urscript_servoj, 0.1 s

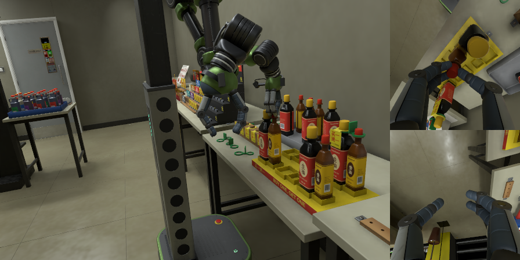R joints 97 4 115 -41 -104 -99, -40 -641 339, -3 -21 -98, 99 -17 1, 42, tips 0 -30 145, 12 29 147, -12 29 146. L joints -72 30 67 -32 -102 -76, 293 -307 263, -7 -13 -99, 80 58 -14, 9, tips 0 12 142, 12 -14 146, -12 -15 147. Torso joints 816. Base. Camera -257 -1249 536, 22 93 -29, 96 -25 -10
servoj([1.6900, 0.0768, 1.9985, -0.7235, -1.8220, -1.7238]) # right
rq_move(171) # right
set_thumb([0.000, -0.030, 0.145]) # right
set_index([0.012, 0.029, 0.147]) # right
set_middle([-0.012, 0.029, 0.146]) # right
servoj([-1.2607, 0.5201, 1.1697, -0.5611, -1.7886, -1.3234]) # left
rq_move(237) # left
set_thumb([0.000, 0.012, 0.142]) # left
set_index([0.012, -0.014, 0.146]) # left
set_middle([-0.012, -0.015, 0.147]) # left
set_torso([0.816])
set_base([0.000, 0.000, 0.0000])

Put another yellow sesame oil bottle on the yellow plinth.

rq_move(170) # right
set_thumb([0.000, -0.029, 0.145]) # right
servoj([-1.2605, 0.5188, 1.1543, -0.5588, -1.7730, -1.3135]) # left
rq_move(255) # left
set_thumb([0.000, -0.017, 0.125]) # left
set_index([0.012, 0.013, 0.132]) # left
set_middle([-0.012, 0.016, 0.131]) # left
set_base([0.000, 0.000, 0.0001])
